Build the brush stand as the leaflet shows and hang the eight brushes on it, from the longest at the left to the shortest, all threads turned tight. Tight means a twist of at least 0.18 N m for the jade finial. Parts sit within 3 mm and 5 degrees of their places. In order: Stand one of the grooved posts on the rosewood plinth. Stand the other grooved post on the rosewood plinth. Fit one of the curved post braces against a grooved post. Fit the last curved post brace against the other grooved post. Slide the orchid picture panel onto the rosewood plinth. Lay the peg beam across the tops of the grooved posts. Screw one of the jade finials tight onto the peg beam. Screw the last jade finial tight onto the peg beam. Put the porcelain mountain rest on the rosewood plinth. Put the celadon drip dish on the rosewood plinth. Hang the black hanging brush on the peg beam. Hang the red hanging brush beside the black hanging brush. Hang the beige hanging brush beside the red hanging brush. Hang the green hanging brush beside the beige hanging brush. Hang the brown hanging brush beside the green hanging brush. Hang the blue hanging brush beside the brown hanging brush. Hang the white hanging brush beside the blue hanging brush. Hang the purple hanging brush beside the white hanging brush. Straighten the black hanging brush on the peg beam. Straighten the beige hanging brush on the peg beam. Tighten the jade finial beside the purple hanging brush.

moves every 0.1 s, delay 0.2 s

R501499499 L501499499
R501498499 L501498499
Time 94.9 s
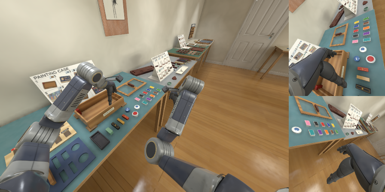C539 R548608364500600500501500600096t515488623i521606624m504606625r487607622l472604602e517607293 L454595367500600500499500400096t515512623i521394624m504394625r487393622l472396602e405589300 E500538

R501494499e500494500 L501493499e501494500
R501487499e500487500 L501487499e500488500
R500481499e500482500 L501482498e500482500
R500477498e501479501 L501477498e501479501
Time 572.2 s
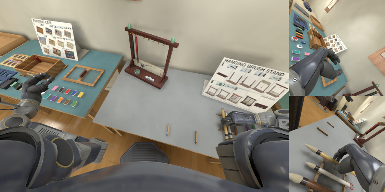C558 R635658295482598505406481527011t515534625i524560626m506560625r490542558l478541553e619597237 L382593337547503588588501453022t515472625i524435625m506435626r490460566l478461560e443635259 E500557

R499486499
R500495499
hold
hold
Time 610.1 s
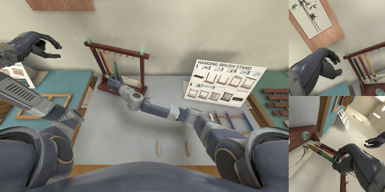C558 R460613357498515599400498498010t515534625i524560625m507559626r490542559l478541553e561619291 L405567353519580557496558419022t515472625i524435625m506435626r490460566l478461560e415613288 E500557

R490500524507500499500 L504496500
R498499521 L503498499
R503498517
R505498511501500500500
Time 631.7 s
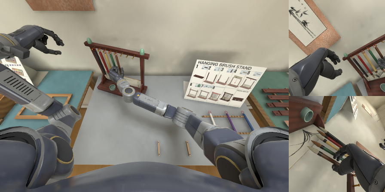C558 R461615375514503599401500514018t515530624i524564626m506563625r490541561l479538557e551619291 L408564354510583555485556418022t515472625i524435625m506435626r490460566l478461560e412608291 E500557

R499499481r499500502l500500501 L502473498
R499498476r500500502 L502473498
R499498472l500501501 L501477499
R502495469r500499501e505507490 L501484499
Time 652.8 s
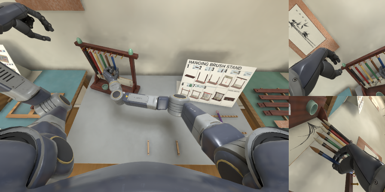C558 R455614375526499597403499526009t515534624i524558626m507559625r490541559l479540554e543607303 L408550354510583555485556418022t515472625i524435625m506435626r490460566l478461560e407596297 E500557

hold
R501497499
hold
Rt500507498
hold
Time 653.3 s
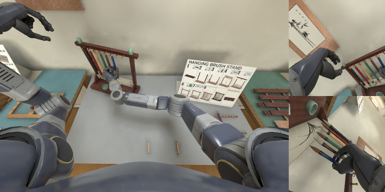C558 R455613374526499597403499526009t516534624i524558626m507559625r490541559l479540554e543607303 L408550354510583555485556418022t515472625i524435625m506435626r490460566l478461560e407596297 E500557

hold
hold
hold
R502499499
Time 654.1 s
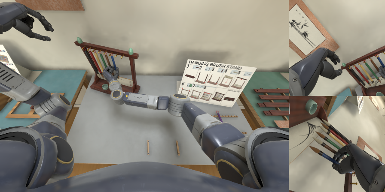C558 R455613374526499597403499526009t515534624i524558626m507559625r490541559l479540554e543607303 L408550354510583555485556418022t515472625i524435625m506435626r490460566l478461560e407596297 E500557

hold
hold
R500499499500500499500
hold
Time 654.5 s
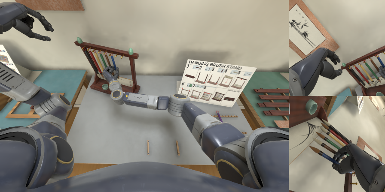C558 R455613374526499597403499526009t515534624i524558626m507559625r490541559l479540554e543607303 L408550354510583555485556418022t515472625i524435625m506435626r490460566l478461560e407596297 E500557

hold
R501500499
R501501499
hold
R501501498
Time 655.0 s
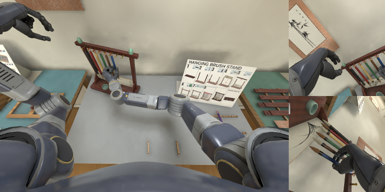C558 R455613375526499597403500526009t515534624i524558626m507559625r490541559l479540554e543606303 L408550354510583555485556418022t515472625i524435625m506435626r490460566l478461560e407596297 E500557

hold
hold
hold
hold
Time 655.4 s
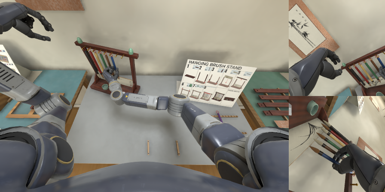C558 R455614374526499597403500526009t515534624i524558626m507559625r490541559l479540554e543607303 L408550354510583555485556418022t515472625i524435625m506435626r490460566l478461560e407596297 E500557

hold
Rt500503499i499498499m500499499
Rt499500500i500499500m500499500
Rt500499500i500502500m500502500
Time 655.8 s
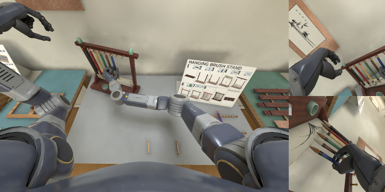C558 R455614374526499597403500526009t515534624i524558625m507559625r490541559l479540554e543607302 L408550354510583555485556418022t515472625i524435625m506435626r490460566l478461560e407596297 E500557

Rt500498500i500503500m500503500
Rt500497500i500504500m500504500
Ri500504500
Ri500502500r500500502l500499502
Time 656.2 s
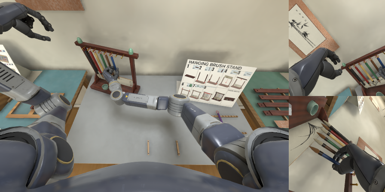C558 R455614374526499597403500526013t514532624i524561625m507561625r490541559l479540554e543607302 L408550354510583555485556418022t515472625i524435625m506435626r490460566l478461560e407596297 E500557

Rr500499505l500499504
R500499496t501500500l500499504
R499499491r500499503
R497499485r500500502l500500502
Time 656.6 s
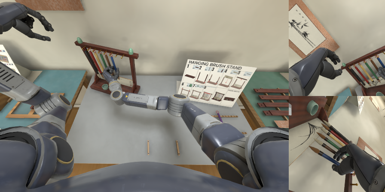C558 R455614374526499597403500526018t514530624i524563625m507563625r490540563l478539557e543607303 L408550354510583555485556418022t515472625i524435625m506435626r490460566l478461560e407596297 E500557

R496500480
R496500475499500500500e497503497
R499499471498500500500e499504497
R507498471496499501500
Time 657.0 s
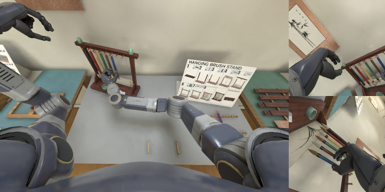C558 R453614367526499597403500526018t515530624i524563625m507563625r490540565l478539559e542608301 L408550354510583555485556418022t515472625i524435625m506435626r490460566l478461560e407596297 E500557

R518499473493498502500
R531499478490498503500
R543498483487497504500
R550497487484496505500e549512485
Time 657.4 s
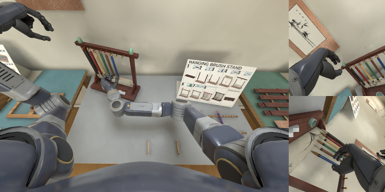C558 R457614355523508597403500523018t515530624i524563625m507563625r490540566l478539560e546612299 L408550354511583555485556418022t515472625i524435625m506435626r490460566l478461560e407596297 E500557

R553497488483496505500e551508483
R554497488483496504500e550505480
R553497488483496505500e550501479
R553497489483496505500
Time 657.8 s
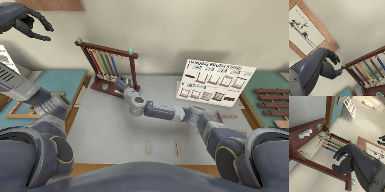C558 R481614348515535593401497517018t515530624i524563625m507563625r490540566l478539560e572618289 L408550354511583555485556418022t515472625i524435625m506435626r490460566l478461560e407596297 E500557

R554498489483496505500
R554499489483496504500
R554500488482496504500
R553502486482496505500
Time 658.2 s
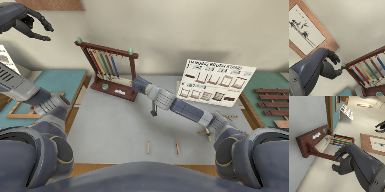C558 R503614343505557582401493511018t515530624i524563625m507563625r490540566l478539560e594614278 L408550354511583555485556418022t515472625i524435625m506435626r490460566l478461560e407596297 E500557

R552505485483496505500
R551509484484496504500
R550513483484496504500
R550515483484497504500
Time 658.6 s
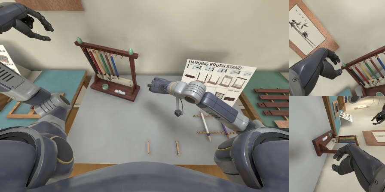C558 R522617336497574567401489507018t515530624i524563625m507563625r490540566l478539560e611603267 L408549354511583555485556418022t515472625i524435625m506435626r490460566l478461560e407596297 E500557

R549516483484497504500
R548517482484496504500
R547518481484496505500
R546519481483496505500
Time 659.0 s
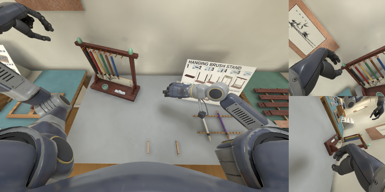C558 R542624328488587548401484504018t515530624i524563625m507563625r490540566l478539560e622591247 L408549354510583555485556418022t515472625i524435625m506435626r490460566l478461560e407596297 E500557

R545521481483496505500e500498486
R545522480484496504500e501495491
R546522479485496503500e501496494
R546522479487497503500e501496496
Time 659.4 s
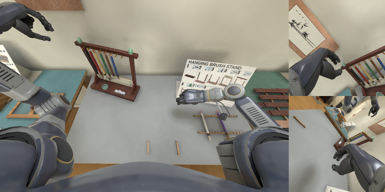C558 R563634317477595523403476502018t515530624i524563625m507563625r490540566l478539560e621591235 L408549354510583555485556418022t515472625i524435625m506435626r490460566l478461560e406596297 E500557

R546521479489498502500e501496496
R546520479492498501500e501497495
R546519479495499501500e500498494
R545519479496499500500e500498496
